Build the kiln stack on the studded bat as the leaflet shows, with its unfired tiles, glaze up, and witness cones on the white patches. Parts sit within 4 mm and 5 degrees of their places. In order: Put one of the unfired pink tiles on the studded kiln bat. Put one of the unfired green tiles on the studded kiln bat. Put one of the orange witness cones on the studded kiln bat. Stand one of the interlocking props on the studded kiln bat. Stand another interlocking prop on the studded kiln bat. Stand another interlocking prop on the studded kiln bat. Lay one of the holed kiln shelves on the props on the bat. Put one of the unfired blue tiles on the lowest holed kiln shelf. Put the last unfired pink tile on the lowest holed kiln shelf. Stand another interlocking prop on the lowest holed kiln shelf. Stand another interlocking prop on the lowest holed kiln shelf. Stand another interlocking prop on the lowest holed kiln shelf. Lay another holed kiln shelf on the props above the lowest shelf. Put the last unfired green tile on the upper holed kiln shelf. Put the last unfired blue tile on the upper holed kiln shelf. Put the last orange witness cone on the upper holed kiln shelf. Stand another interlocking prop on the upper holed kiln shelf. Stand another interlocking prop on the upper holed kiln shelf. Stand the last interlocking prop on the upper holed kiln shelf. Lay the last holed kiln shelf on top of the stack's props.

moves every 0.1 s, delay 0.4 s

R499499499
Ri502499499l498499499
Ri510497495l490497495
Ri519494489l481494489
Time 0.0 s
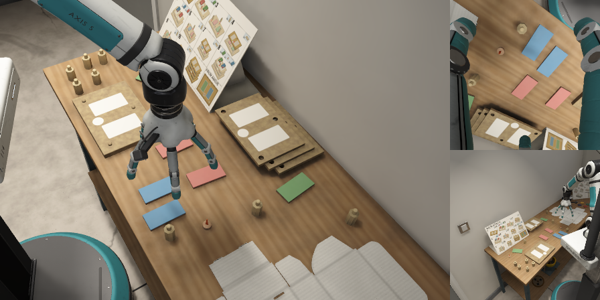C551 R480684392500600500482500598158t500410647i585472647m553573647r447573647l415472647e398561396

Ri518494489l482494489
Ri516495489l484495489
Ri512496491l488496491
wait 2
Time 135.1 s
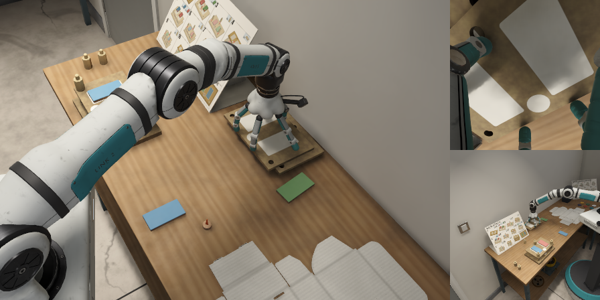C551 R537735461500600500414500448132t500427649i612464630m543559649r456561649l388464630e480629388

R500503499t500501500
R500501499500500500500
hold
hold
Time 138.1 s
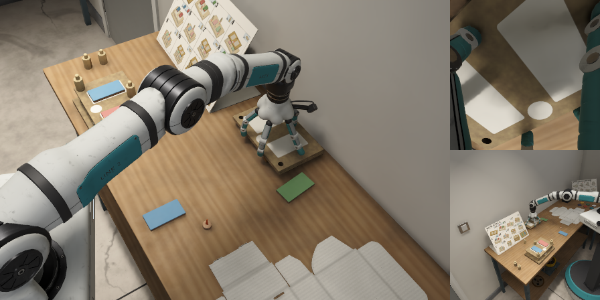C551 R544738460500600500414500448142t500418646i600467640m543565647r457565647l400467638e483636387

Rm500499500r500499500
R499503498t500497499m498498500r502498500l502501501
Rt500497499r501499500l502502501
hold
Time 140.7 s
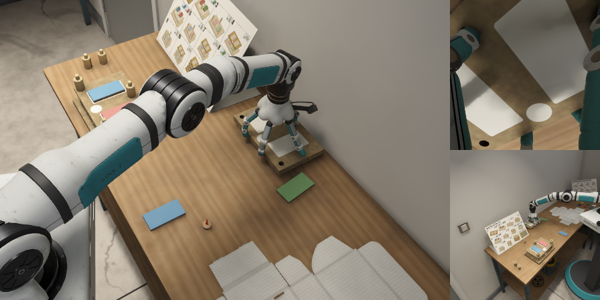C551 R544738460499600499414499448135t500418646i605466636m540560647r460560647l393465635e483637387

R483469489501500498500m490466498r511465498
R477475485
R472481482
R468486481m491466498r510465498
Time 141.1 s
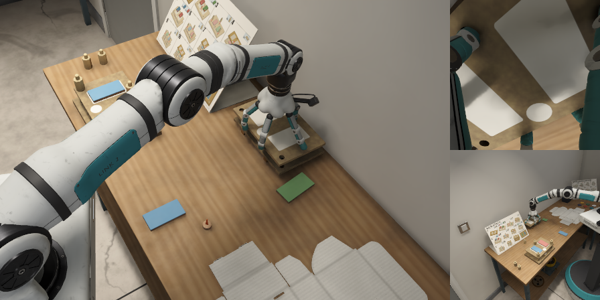C551 R542728459499600500414499448135t500418646i606466636m540560647r460560647l394466635e482624385

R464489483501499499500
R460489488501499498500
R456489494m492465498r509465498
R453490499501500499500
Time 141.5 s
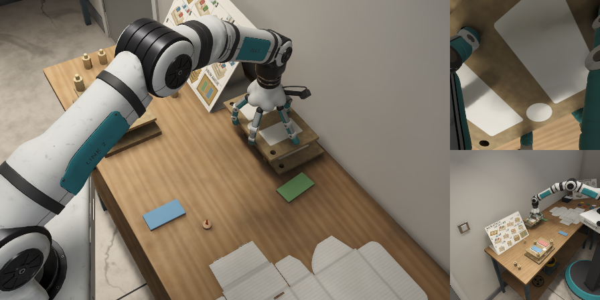C551 R532719453500600500414500448135t500418646i606466636m540560647r460560647l394465635e476604382

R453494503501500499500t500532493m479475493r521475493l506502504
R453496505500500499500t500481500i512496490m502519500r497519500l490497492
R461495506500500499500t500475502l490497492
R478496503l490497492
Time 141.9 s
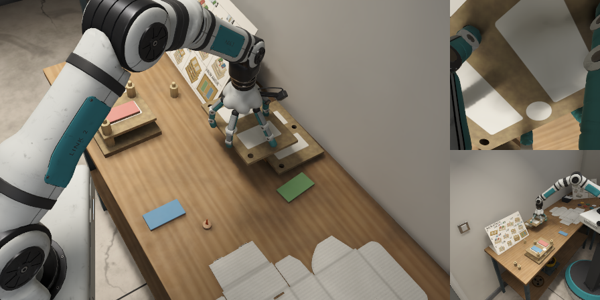C551 R515716449502600502415503448087t500450647i601467639m536538647r464538647l399467639e466591379

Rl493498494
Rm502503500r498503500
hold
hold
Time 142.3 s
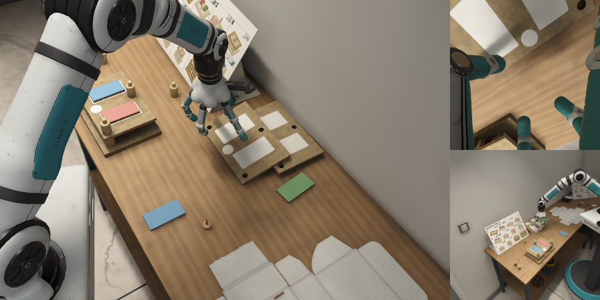C551 R498714451504600502415505448099t500441646i610464632m534546647r466546646l392465634e458586379

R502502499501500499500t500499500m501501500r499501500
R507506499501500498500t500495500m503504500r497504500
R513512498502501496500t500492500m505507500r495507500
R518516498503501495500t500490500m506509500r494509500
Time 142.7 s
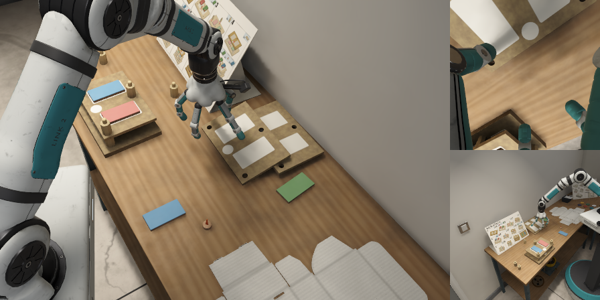C551 R498714451504600502415504448109t500437646i612464630m537551646r463550646l387464629e458586379

R520519498504501494500t500489500m507509500r494509500
R521520498504500494500t500488500m507509500r494509500
R521519498504500494500t500491500r495507500
R520518498503501495500
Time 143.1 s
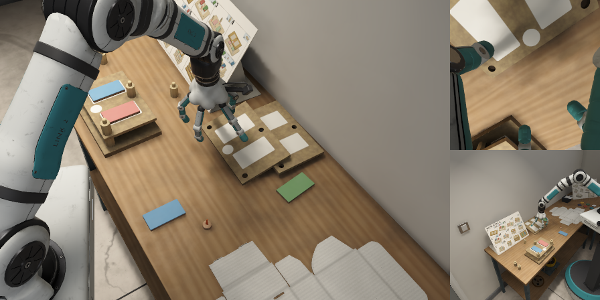C551 R502718451508600504415509449121t500431646i612464630m540555647r459555647l387464629e460589380

R516515499503501495500t500499500
R513512499502500496500
R509508499502500497500
R505504499
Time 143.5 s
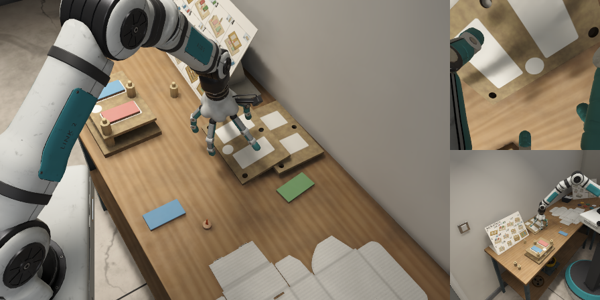C551 R511727451516598509415518450146t500418646i612464630m548565647r452565647l387464629e465594382

R502501498
R500500498500500499500
R499499499
hold
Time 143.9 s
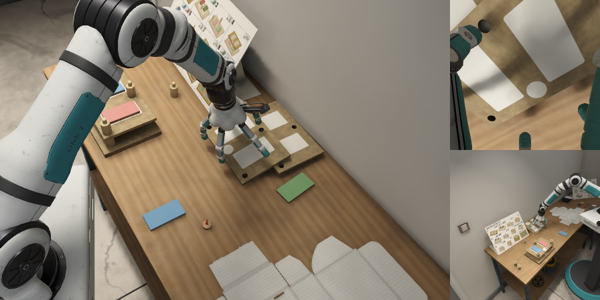C551 R517732451520597512416524451148t500418646i612464630m548566647r452566647l387464629e467597383

hold
hold
hold
R499498498
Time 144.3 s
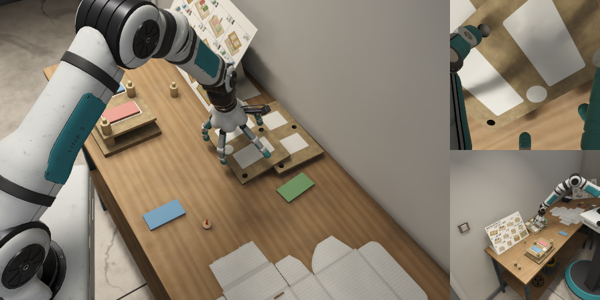C551 R517732451521597512416524451148t500418646i612464630m548566647r452566647l387464629e467597383

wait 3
R501504500500501501500
R502509501500501502500
R503513501
R503513501500500501500
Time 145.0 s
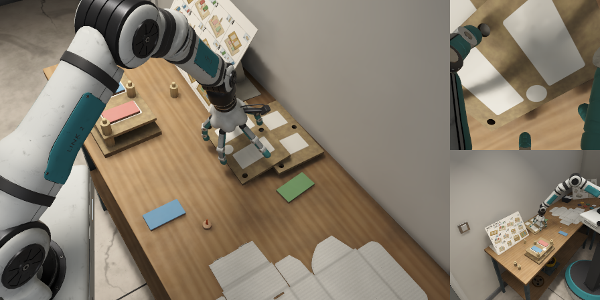C551 R517732451521597512416524451148t500418646i612464630m548566647r452566647l387464629e467597383

R502511500
R501507500500500501500
R500505500500500501500
R500504499499500502500
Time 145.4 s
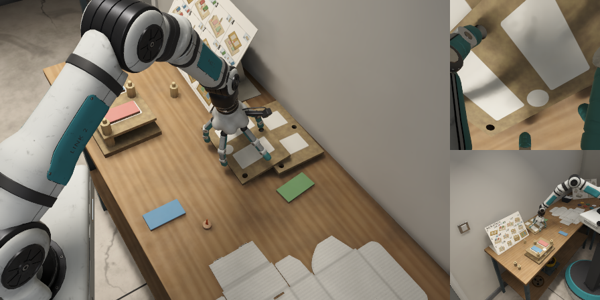C551 R518736452519597512415522452148t500418646i612464630m548566647r452566647l387464629e469602385

R500503499
R500502499499500501500
R500501499t500501501
Rm500501500
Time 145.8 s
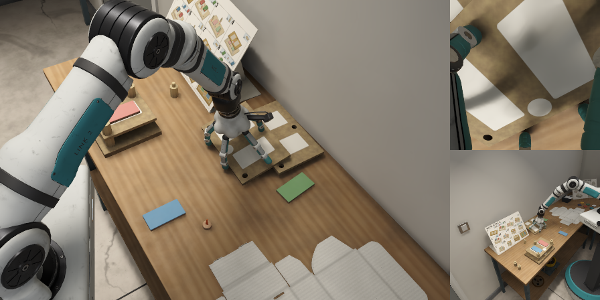C551 R519740452517598511415521452148t500417646i612464630m548566647r452566647l387464629e470605386

Rt500502501
Rt500502500
hold
R499500498501500500500
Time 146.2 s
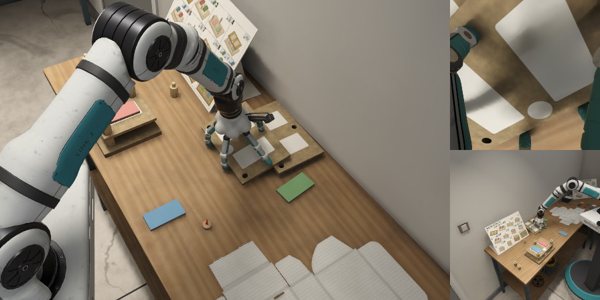C551 R519741452516598509415519451148t500417647i612464630m548566647r452566647l387464629e470606386

R499501498t500501500m499499500r501499500
Rt500500501m497496500r503496500
R500501499501500499500t500499500m495493500r505493500
Rm493491500r506491500
R500500499m492489500r500500501
Rt500508502m497495502r504495502l501500500
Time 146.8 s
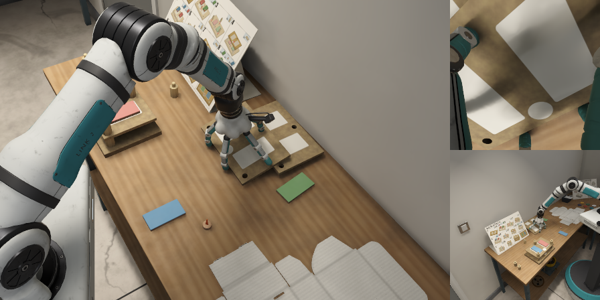C551 R519741452516598509415518451147t500418647i612464630m548566647r452566647l387464629e470606386

Rt500525503i498501502m491487503r511485503l503501503
Rt500539501i495502505m484475502r519473501l506502505
Rt500542499i493502506m481470500r520469499l506502505
Rt500541498i493502506m480468498r519467498l506502505
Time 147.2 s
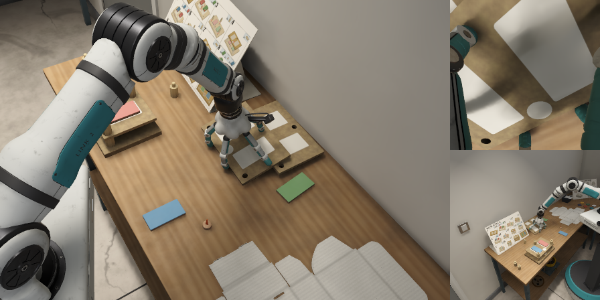C551 R519741452516598510415518451142t500416646i612464630m543561646r454563646l387464629e470606386

Rt500541498i494502505m481468498r518466498l506502505
Ri494502505m482468498r516466498l506502505
Rm484468498l506502504
Rm485468499r514466499l506502504
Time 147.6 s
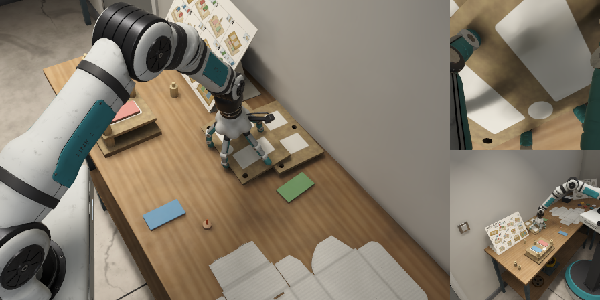C551 R519741452516598510415518451137t500420647i607465634m543562647r458563647l393465634e470606386

R500497499500501501500
R500493498498501503500i495502504l506502504
R502491499497500505500m486468498r512466498l506502504
R504492500497500506500m485473498r516473498l507502504
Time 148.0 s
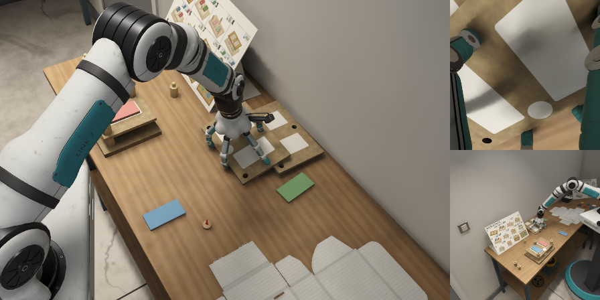C551 R519741452516598510415519451136t500420647i605466636m541561647r459562647l396466637e470606386

R511488503497500507500
R517488505497500506500
R525490507497500504500m485472497r515471497l507502504
R531490508498500503500
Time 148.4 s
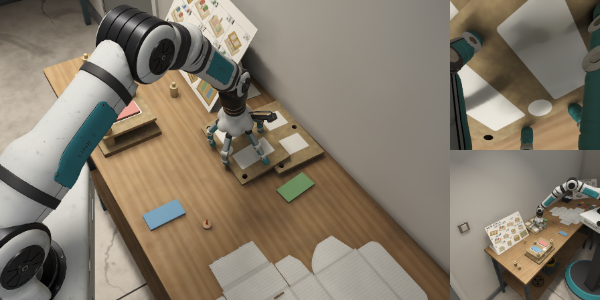C551 R520739452508600505414509450129t500422647i602467639m537558647r461558648l400468639e472608386

R534492509
R534494509
R529496509501500500500
R524497507m485471497r513470497l507502504
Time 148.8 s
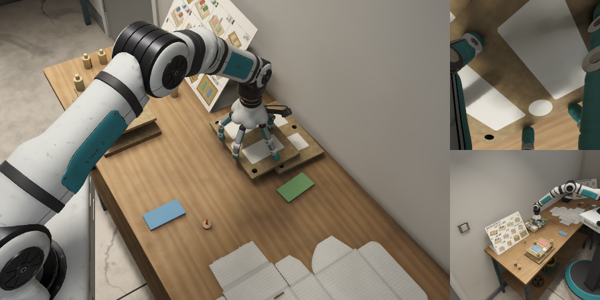C551 R530736455500600500413500450129t500422647i602468639m537559648r463559648l402469640e478618386

R517498504500500500500
R510498502
R504499501500500500500
R501500499499500500500
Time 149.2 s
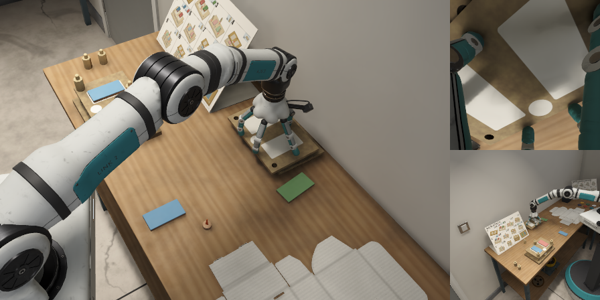C551 R543736459498600500413498450129t500422647i602468639m537559648r463559648l402469641e483633386

R499502499499500501500
R499505498t500529501i500499500m488478499r512478499l505501503
R499505498t500510502i499500500m496493501r503492501l502500501
Rt500499500i500501500m501500500r500501500l499500500
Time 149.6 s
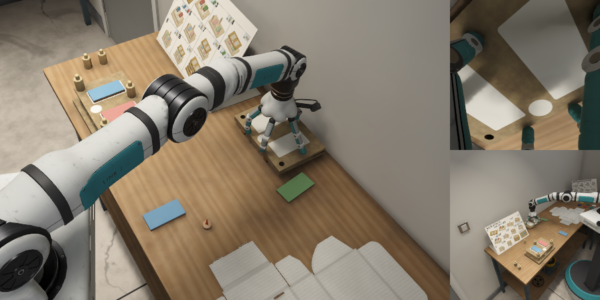C551 R545736460496600499413496450129t500422647i602468639m537559648r463559648l402469641e484643386

Ri501500500m501501500r499501500l500501500
Rt500499500i502499499m502501500r499501500l499500500
Rr498501500
Rt500497500m503502501r497502501
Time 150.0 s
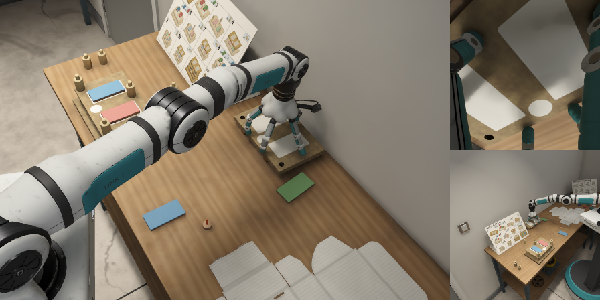C551 R545737460494600498414494450130t500421647i600469640m537559647r463560648l403469641e484649386

Rt500493499i504498497m508506500r492506500l496498497
Ri508497493m511508499r488509499l493497495
Rt500493498i507497495m513509498r488508498l492497494
Rm508504499r492503498l492497494
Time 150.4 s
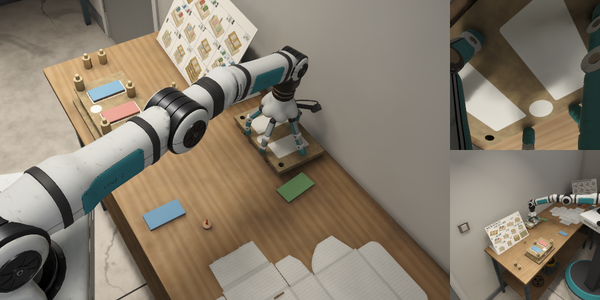C551 R545737460495600498414494450132t500421647i601468640m537560647r463561648l401469641e484649386

Rt500496498i504498497m501499500r499498500l493497493
Ri507498494r502497500l494498494
Rt500499499
hold
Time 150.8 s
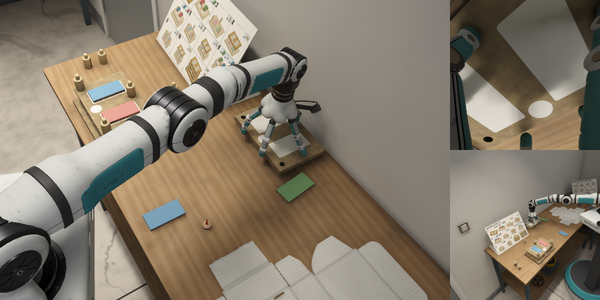C551 R545738460496600498413495450154t500417647i606466635m550569646r450570646l394466635e484648386

Rt500501500
hold
Rt500501501
Rt500502501
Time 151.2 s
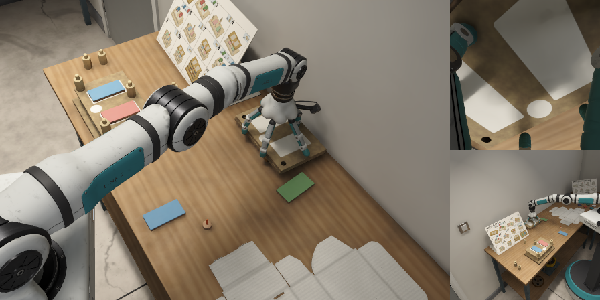C551 R546738460496600498413496450150t500415645i612464630m549567647r452566646l388464629e484647386

hold
Rt500502501
R497499497t500502501
Rt500502501
hold
Rt500503501
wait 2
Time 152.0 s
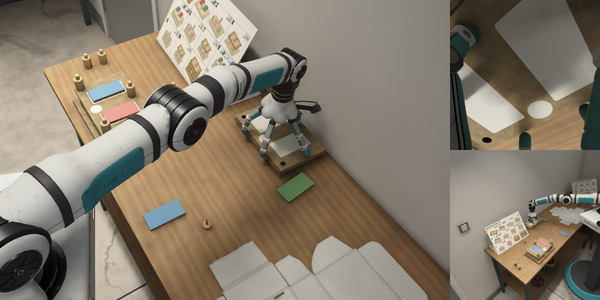C551 R545738460496600498413496450149t500417646i613464629m549567647r452566646l388464629e484646386

hold
R498500498500500499500t500502500
R498501497
R497502497501499499500
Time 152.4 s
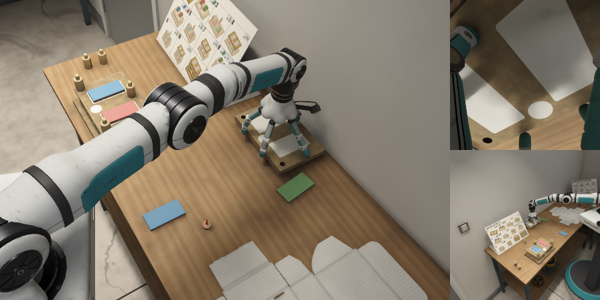C551 R545738460496600498413496450148t500418647i613464629m549567647r452566646l388464629e484646386

R498502497501499499500
hold
R498500498
hold
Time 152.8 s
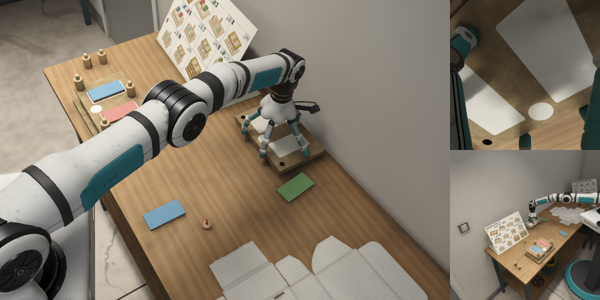C551 R545739460498600499414498449148t500418647i613464629m549567647r452566646l388464629e484643386

Rt500501500m498497500r502497500
Rm496494500r504494500
Rt500501500m494492500r506492500
Rt500501500m494491500r500499500
Rt500510502m497497501r503495501l501500501
Rt500526503i497501502m492487502r510485502l503501503
Rt500540501i494502505m484476501r518474501l505501504
Rt500542500i494502505m482471500r519470500l506502505
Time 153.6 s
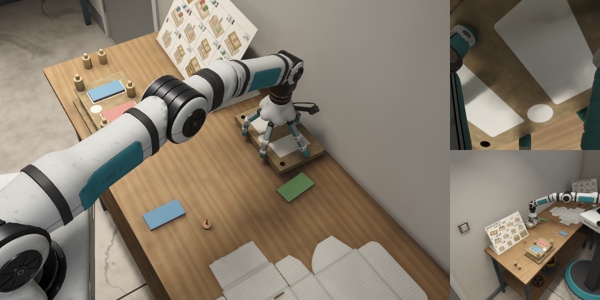C551 R545739460498600499414498449141t500416646i613464629m544561646r455562646l388464629e484642386

Rt500544498i494502505m482469499r518468498l506502505
Ri494502505l506502505
Ri494502505m485469498r516468498l506502505
Rt500543498m485468498r515468498
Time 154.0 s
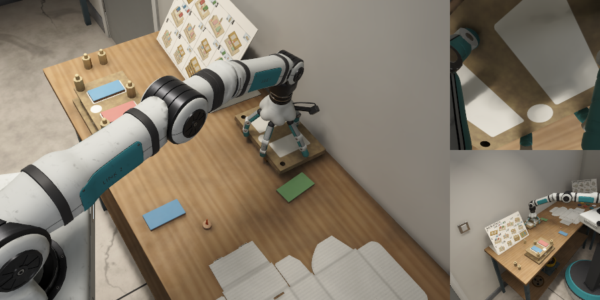C551 R545739460498600499414498449136t500419646i609465633m541561647r459561647l392465633e484642386

hold
R498498498i494502505m486467498r514467498l506502505
R498496498
R498493498m487467498r513466498
R499489498i492502506r512466498
R499483498m488466498l506502505
R498477498
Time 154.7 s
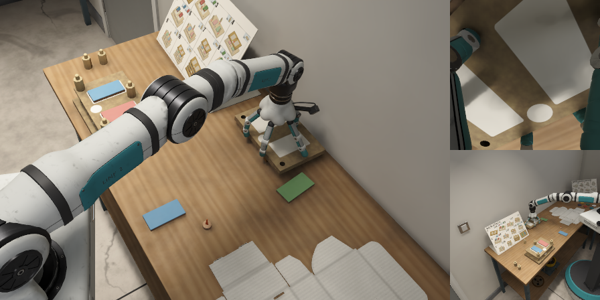C551 R545739460498600499414498449136t500419646i608465634m541561647r459561647l393465634e484642386

R495470497501500499500m489466498r511465498l507502505
R492467495
R488468492501500498500
R483473488m490466498r510465498
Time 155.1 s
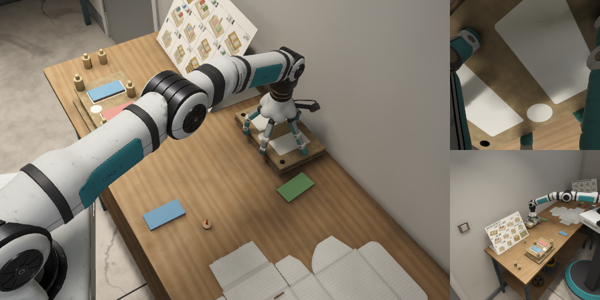C551 R545735459498600499414497449136t500419646i607466635m542561647r459561647l394465635e484637386

R477477486
R472482483500500499500m491466498r508465498
R468486482
R465489484501500499500
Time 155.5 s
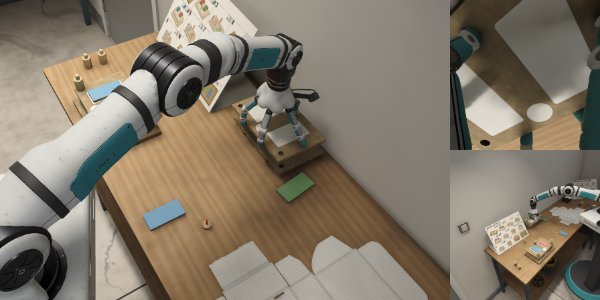C551 R540723457499600500414499449136t500419646i607465635m542561647r459561647l396466637e481618384

R462491488501499499500
R458491493501499499500t500544498m493466498r507465498
R456490498501500498500
R455490503
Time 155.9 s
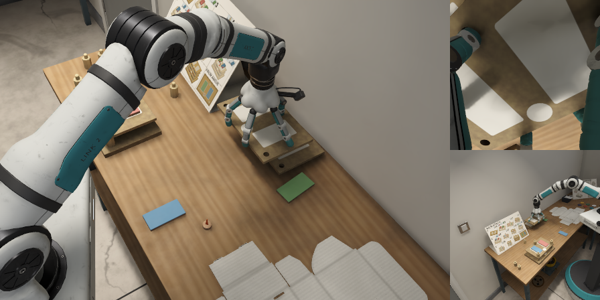C551 R528718450500600500414500449136t500419646i607465635m542561647r458561647l396466637e474601381

R455490505501499499500m494466498r506465498
R456490507501499499500
R456490509501500498500
R456491510501500498500m495466498r504465498
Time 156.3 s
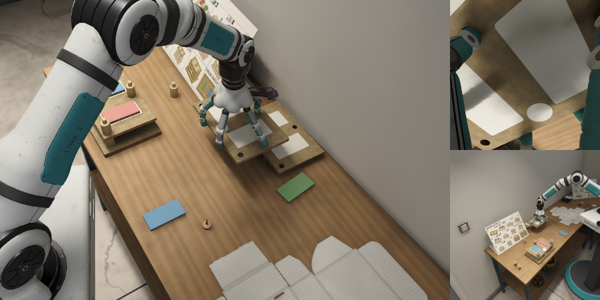C551 R509716449502600502414503449136t500419646i607465635m542561647r458561647l396466637e465590379

R456491511501499499500
R457490512501499499500
R457490513
R457491513501500498500
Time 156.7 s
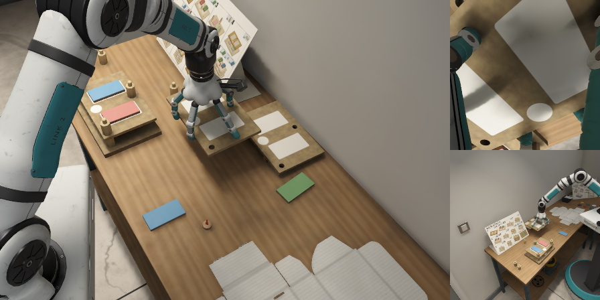C551 R491713453504600503414505448136t500419646i607465635m542561647r458561647l396466637e455585380

R457491514m496466498r503465498
R457491514502499499500
R457491514502499499500
R457491513m498465498r502465498l504502503
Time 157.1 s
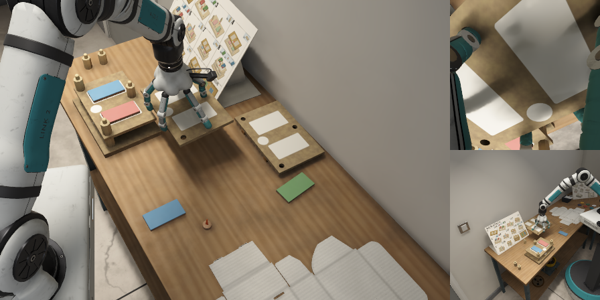C551 R473710459506600503415507448136t500419646i607465635m542560647r458561647l396466637e446583381

R457492513501500498500
R457493513
R458493514501499499500r501465497
R459494513501499499500
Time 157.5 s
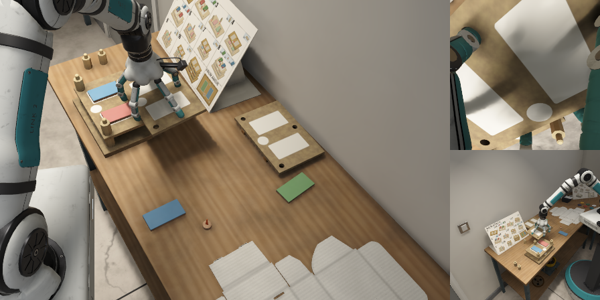C551 R455708465507600505415509447136t500419646i607465635m543560647r458560647l396466637e437582383

R461495512
R465498511501500499500m499466498r500465497
R472500509
R478502506501500499500
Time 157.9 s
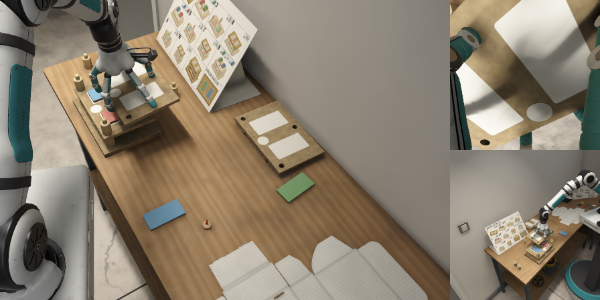C551 R437706472509599505416511447137t500419646i607465635m543560647r458560647l396466637e428584385

R485503504m500465498r499465497
R492503502
R497502500
hold
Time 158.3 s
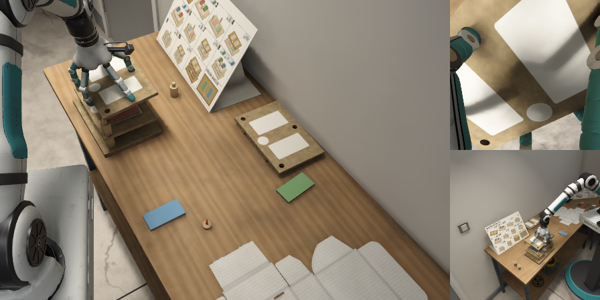C551 R424707476510599506416512447137t500419646i607465635m543560647r458560647l396466637e422587388

Rm501465498r498465497
hold
hold
R500497499501500499500m502465498r497465497
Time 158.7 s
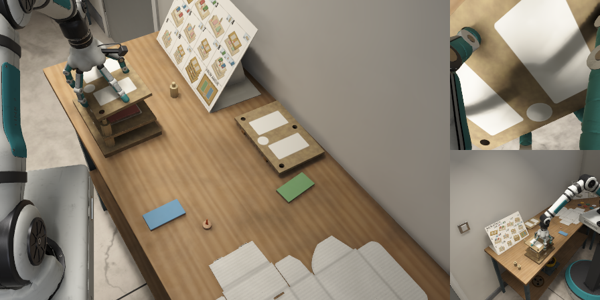C551 R422710477510599506416512447137t500419646i607465635m543560647r458560647l396466637e421588389

hold
R500500498501499499500
R500504498502499499500
R500506498m503465498r496465497
R500505498
R500503499501500499500
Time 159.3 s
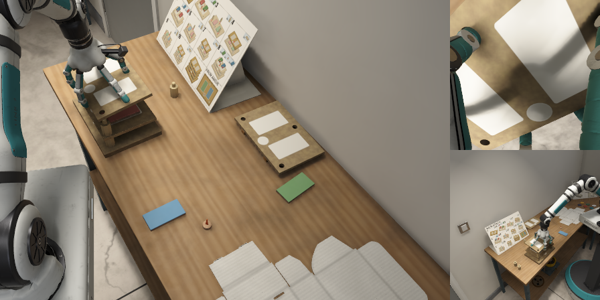C551 R422710477511599507416512447137t500419646i607465635m543560647r457560647l396466637e421588389

R500503499
R500503499
R500503499
R500502499
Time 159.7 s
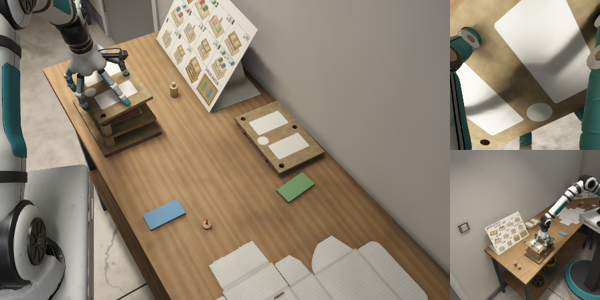C551 R422713476511599508417513446137t500419646i607465635m544560647r457560647l396466637e421589390

R500502499
hold
hold
R500497499
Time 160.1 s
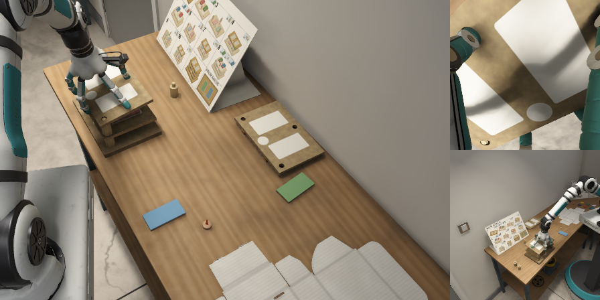C551 R422716477511599508417514446137t500419646i607465635m544560647r457560647l396466637e421591390

hold
hold
hold
R500499499500500500500t500539500i496502503m497470499r501471499l501501501
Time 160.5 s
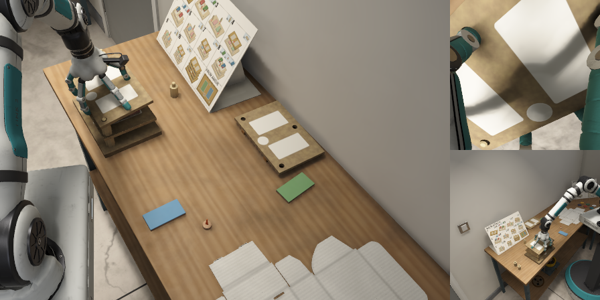C551 R422716477511599508417514446137t500419646i607465635m544560647r457560647l396466637e421591391

Rt500516502i498501502m498489501r501488501l500500501
Rt500499500i499500500m501500500r499500500l499500500
Ri499500501m501500500r499500500l501500501
Rm502500500r499500500l502501502
